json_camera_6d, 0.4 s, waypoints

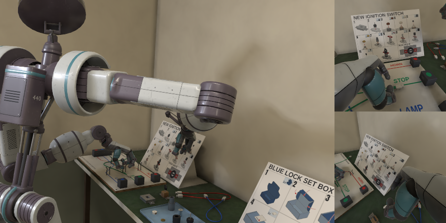R 56 208 1632, -36 90 25, 53 -3 85, 16, tips 24 33 134, 26 84 135, 9 55 92. L -222 313 1851, 22 96 -17, -77 7 -63, 9, tips 24 -37 133, 26 -80 135, 8 -54 93. Base. Camera 1481, 6 -98 -17
{"right": {"position": [0.056, 0.208, 1.632], "rotation": [-0.765, -0.443, 0.467, 0.532, -0.025, 0.847], "gripper": 0.016, "thumb": [0.024, 0.033, 0.134], "index": [0.026, 0.084, 0.135], "middle": [0.009, 0.055, 0.092]}, "left": {"position": [-0.222, 0.313, 1.851], "rotation": [0.594, -0.272, -0.757, -0.773, 0.069, -0.631], "gripper": 0.009, "thumb": [0.024, -0.037, 0.133], "index": [0.026, -0.080, 0.135], "middle": [0.008, -0.054, 0.093]}, "base": [0.000, 0.000, 0.000]}

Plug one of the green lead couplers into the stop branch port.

{"right": {"position": [0.056, 0.208, 1.632], "rotation": [-0.765, -0.443, 0.467, 0.532, -0.026, 0.847], "gripper": 0.016, "thumb": [0.024, 0.033, 0.134], "index": [0.025, 0.084, 0.135], "middle": [0.009, 0.055, 0.092]}, "left": {"position": [-0.211, 0.354, 1.836], "rotation": [0.588, -0.275, -0.760, -0.776, 0.070, -0.626], "gripper": 0.009, "thumb": [0.024, -0.037, 0.133], "index": [0.026, -0.079, 0.135], "middle": [0.008, -0.054, 0.093]}, "base": [0.000, 0.000, 0.000]}
